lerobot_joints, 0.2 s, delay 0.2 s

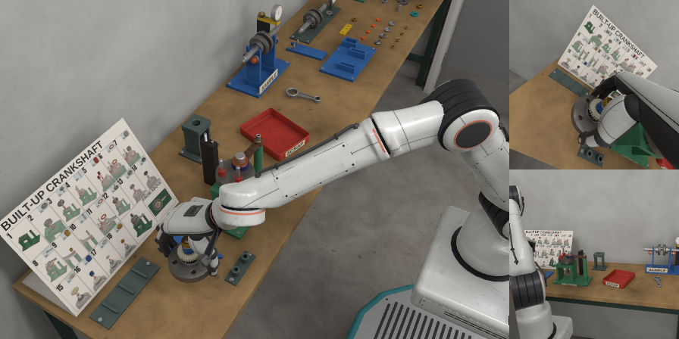R joints -38 32 87 -50 44 54, 668 387 151, 0 0 -100, 100 -2 0, 98, tips 21 7 177, 34 126 178, 8 126 178, -14 60 79, -31 60 72. Torso joints 485. Base. Camera 234 864 1111, 33 -60 -73, -87 -49 0
{"j1.pos": -38.3, "j2.pos": 31.6, "j3.pos": 87.1, "j4.pos": -50.3, "j5.pos": 44.0, "j6.pos": 54.2, "grip.pos": 72, "thumb_x.pos": 21.4, "thumb_y.pos": 6.7, "thumb_z.pos": 176.9, "index_x.pos": 33.7, "index_y.pos": 125.7, "index_z.pos": 178.2, "middle_x.pos": 8.5, "middle_y.pos": 125.7, "middle_z.pos": 177.7, "ring_x.pos": -14.4, "ring_y.pos": 59.9, "ring_z.pos": 79.5, "little_x.pos": -31.3, "little_y.pos": 59.6, "little_z.pos": 71.9, "t1.pos": 485.1, "forward.pos": 0.0, "left.pos": 0.0, "turn_left.pos": 0.0}

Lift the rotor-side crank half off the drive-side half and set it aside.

{"j1.pos": -40.3, "j2.pos": 39.9, "j3.pos": 86.9, "j4.pos": -57.3, "j5.pos": 37.7, "j6.pos": 68.1, "grip.pos": 61, "thumb_x.pos": 23.6, "thumb_y.pos": 53.5, "thumb_z.pos": 170.8, "index_x.pos": 31.6, "index_y.pos": 103.0, "index_z.pos": 177.2, "middle_x.pos": 7.9, "middle_y.pos": 102.0, "middle_z.pos": 173.7, "ring_x.pos": -14.7, "ring_y.pos": 60.3, "ring_z.pos": 79.3, "little_x.pos": -30.7, "little_y.pos": 59.5, "little_z.pos": 71.7, "t1.pos": 485.7, "forward.pos": 0.0, "left.pos": 0.0, "turn_left.pos": 0.0}
